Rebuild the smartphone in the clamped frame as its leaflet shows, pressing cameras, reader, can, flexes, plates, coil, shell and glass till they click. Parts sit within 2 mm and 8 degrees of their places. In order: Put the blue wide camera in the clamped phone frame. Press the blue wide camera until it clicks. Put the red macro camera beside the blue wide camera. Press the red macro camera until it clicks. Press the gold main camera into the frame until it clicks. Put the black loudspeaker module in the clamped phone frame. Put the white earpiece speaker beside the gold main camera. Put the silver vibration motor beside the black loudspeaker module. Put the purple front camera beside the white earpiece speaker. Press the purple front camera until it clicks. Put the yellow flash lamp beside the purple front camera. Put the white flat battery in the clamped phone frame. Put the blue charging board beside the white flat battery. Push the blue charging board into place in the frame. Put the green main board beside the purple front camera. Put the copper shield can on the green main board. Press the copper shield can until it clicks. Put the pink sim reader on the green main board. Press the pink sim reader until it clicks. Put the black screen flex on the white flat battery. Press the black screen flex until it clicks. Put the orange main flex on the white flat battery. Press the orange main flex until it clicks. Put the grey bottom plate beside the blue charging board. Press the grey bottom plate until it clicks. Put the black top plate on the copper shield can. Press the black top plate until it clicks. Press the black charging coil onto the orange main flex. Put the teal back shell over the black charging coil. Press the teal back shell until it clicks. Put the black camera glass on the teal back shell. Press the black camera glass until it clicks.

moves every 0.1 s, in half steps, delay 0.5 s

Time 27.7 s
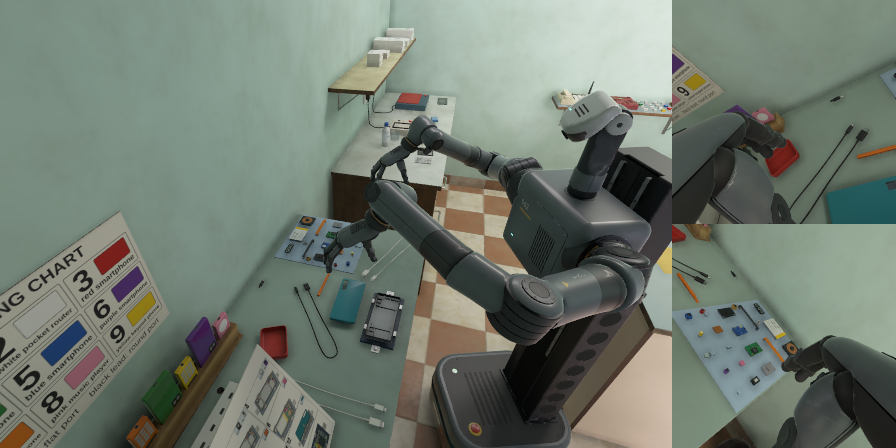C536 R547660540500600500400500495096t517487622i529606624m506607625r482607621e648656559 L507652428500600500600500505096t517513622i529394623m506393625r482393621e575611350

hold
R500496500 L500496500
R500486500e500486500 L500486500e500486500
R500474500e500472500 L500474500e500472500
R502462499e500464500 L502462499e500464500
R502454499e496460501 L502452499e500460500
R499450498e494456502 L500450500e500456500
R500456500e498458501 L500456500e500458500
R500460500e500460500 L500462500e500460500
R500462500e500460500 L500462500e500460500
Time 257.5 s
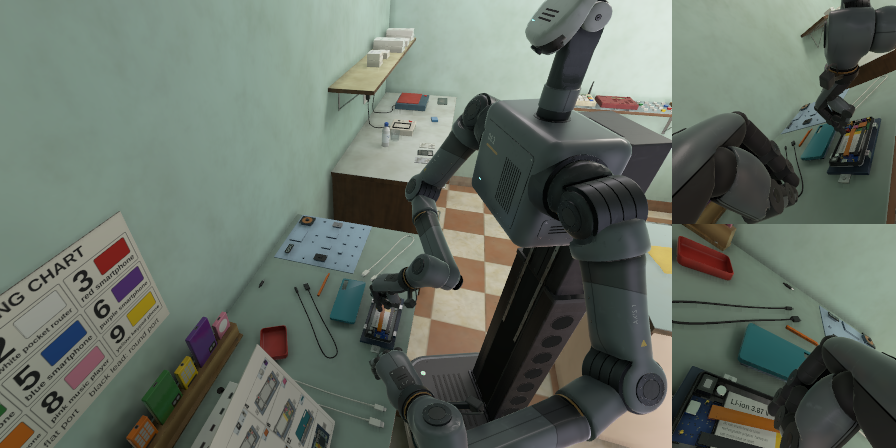C536 R529698426499600501419499558000t524544581i523547624m506544575r487540567e568646499 L525671359490590543538544419000t516459623i524448625m506449624r487448621e620641336

Rt500501507i501508503
Rt497493526i502527505
Rt495470541i504545502
Rt494447532i505547497
Rt496453515i503532495
hold
Rt500489498
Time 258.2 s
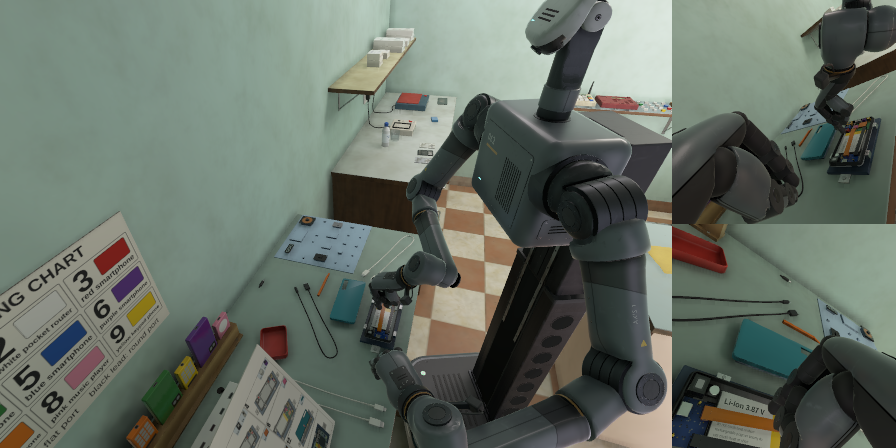C536 R529698427500600501419500559000t523544591i524557627m506544575r487540567e568646499 L525671358490590543538544419000t516459623i524448625m506449624r487448621e620641336

Rt500496499
hold
Rt500503501i500498501
R504500504500496500500t499509502i499493501
R507502510498492498500t500510501i499489500
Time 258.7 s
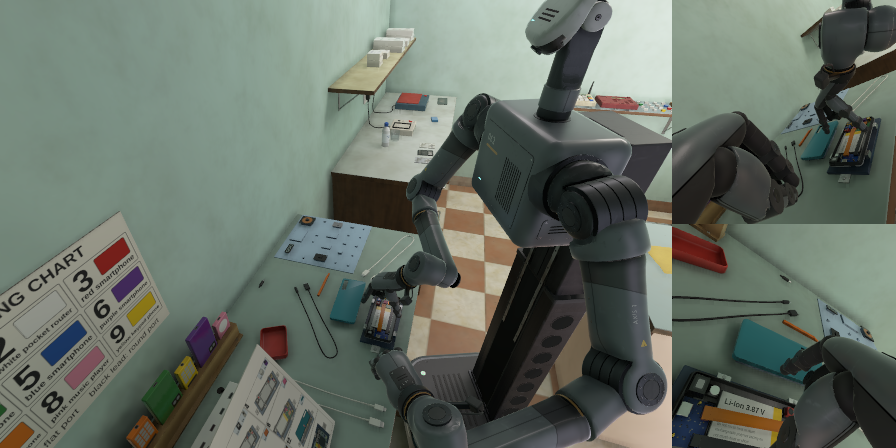C536 R529698427500600501419500559066t517490623i529603625m506544575r487540567e568646499 L525671358490590543538544419000t516459623i524448625m506449624r487448621e620641336

R509504513498490498500t500511500i499489498
R509504515498488498500t500510496i499490493
R509502513498488498500t500511490i499489487
R507502512500492498500t500513485i499489486e495492522
R505502508500494498500t500511488i499489491
Rt500510493i499489496
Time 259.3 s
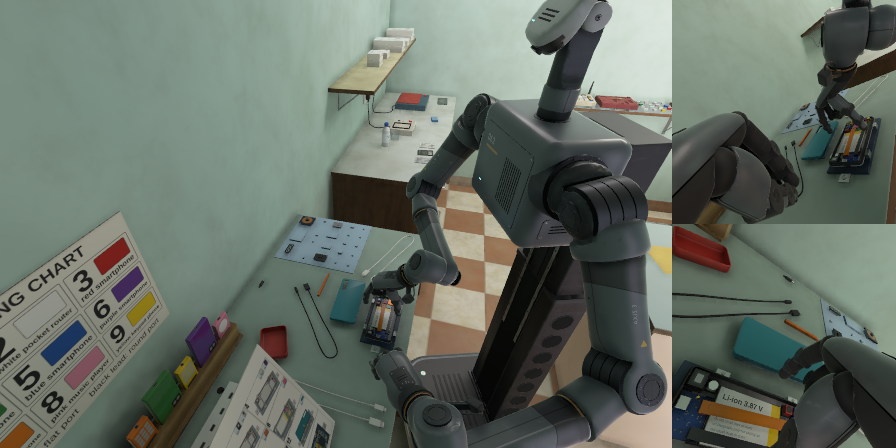C536 R530699428501600500416501555052t517499624i528591625m506544575r487540567e568645503 L525671358490590543538544419000t516459623i524448625m506449624r487448621e620641336

R500500500t500510498i499490500
Rt500512499i499493500
Ri500495500
Rt500499500i500499499
Rt500495500i500497499m500500497r500500498
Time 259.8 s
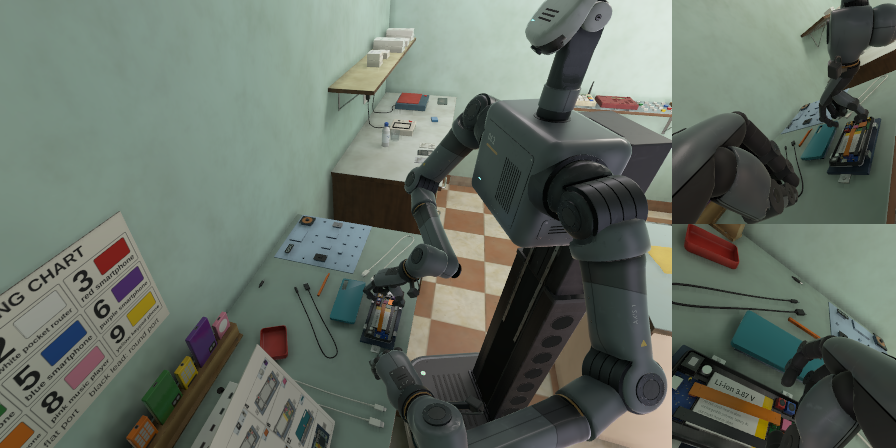C536 R531699431502600499413503548026t517516609i526574609m506544575r487540567e568644508 L525671358490590543538544419000t516459623i524448625m506449624r487448621e620641336

Rt500498500i500498500m500500499r500501500
Rt500503500m500500501r500500501
Rt500504500r500500501
Rt500503500m500500501
Rt500501499i500498499m500500499r500500499
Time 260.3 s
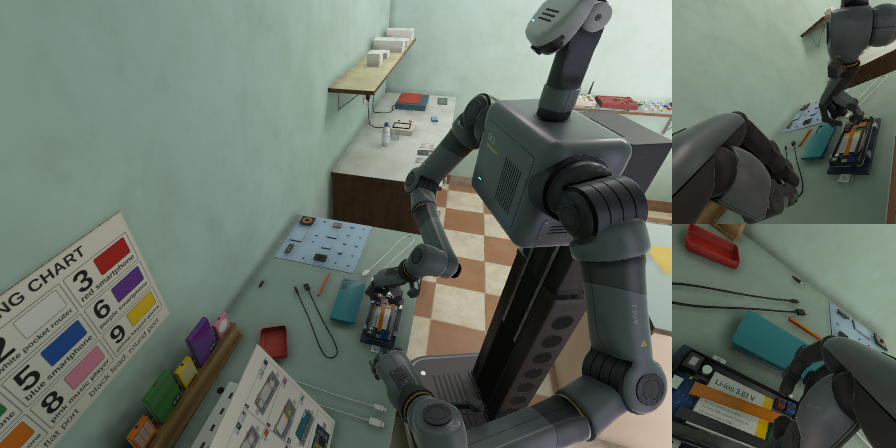C536 R531699431503600499413503548013t517525608i526565608m506544574r487540566e568644508 L525671358490590543538544419000t516459623i524448625m506449624r487448621e620641336

R500504500t500501500i500499500m500500499r500500499
R500510500
R500512500t500502500i500499500m500500498r500500498
R500514500t500500499i500500501m500500501r500500501
R500514500t500501500i500501500
R500514500i500501500
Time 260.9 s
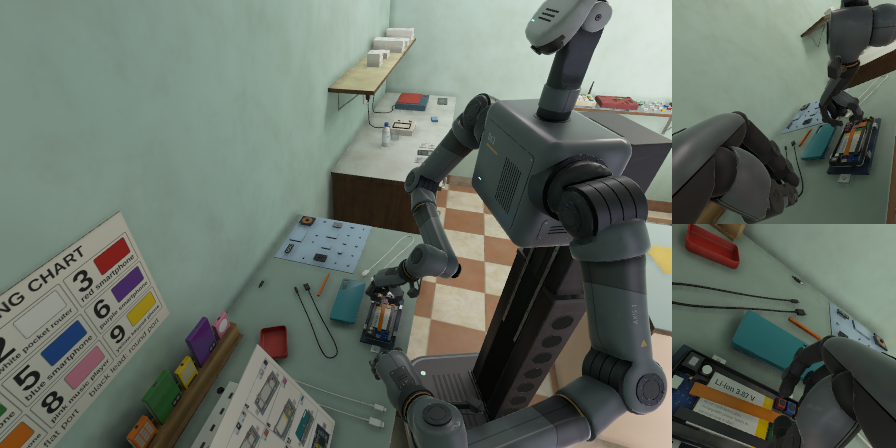C536 R531699431503600499413503549008t517528607i525562608m506544575r487540566e568644508 L525671358490590543538544419000t516459623i524448625m506449624r487448621e620641336

R500512500
R500510500
R500506500
hold
hold
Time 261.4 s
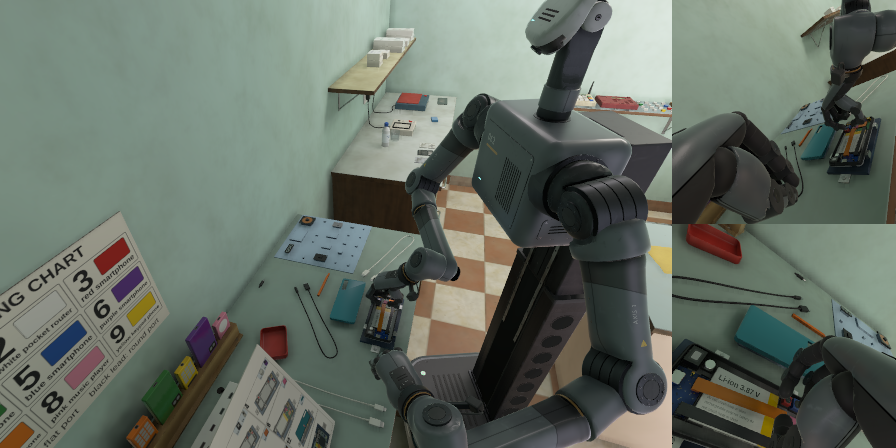C536 R531703431503600499413503549007t517529607i525562609m506544575r487540567e569644507 L525671358490590543538544419000t516459623i524448625m506449624r487448621e620641336

R502504500 Li500502499
R504508500
R504510500
R502510500 Li500502500
R502506500
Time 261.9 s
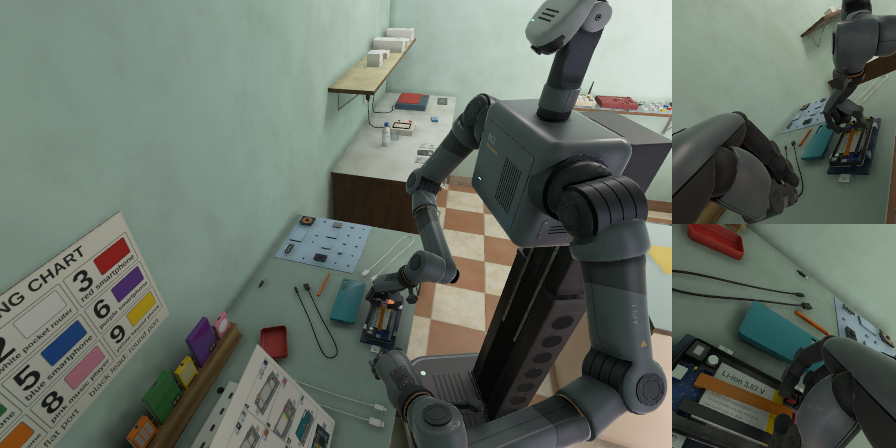C536 R531705431503600499413503548007t517530608i525562609m506544575r487540567e569645507 L525671358490590543538544419000t516459623i524448625m506449624r487448621e620641336

R504502500
R504502500500500500500
hold
R502500500
hold
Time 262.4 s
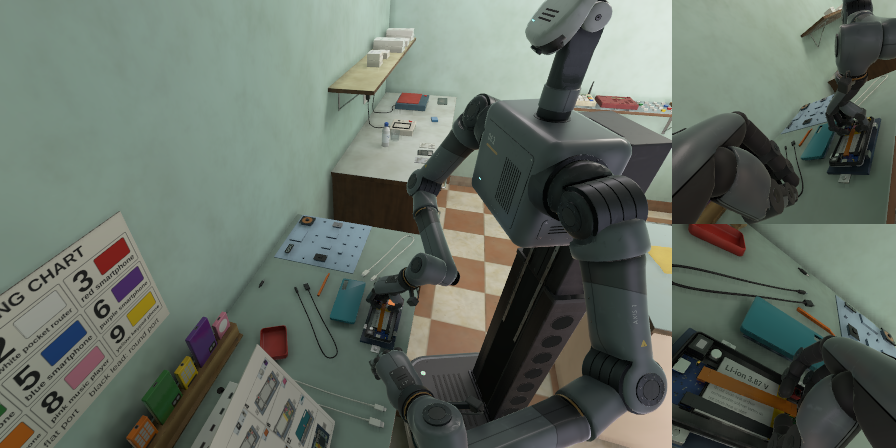C536 R532707431502600499413502549007t517530608i525562609m506544575r487540567e570645507 L525671358489590543538544419000t516459623i524448625m506449624r487448621e620641336

R502500500
hold
Ri500501501
hold
hold
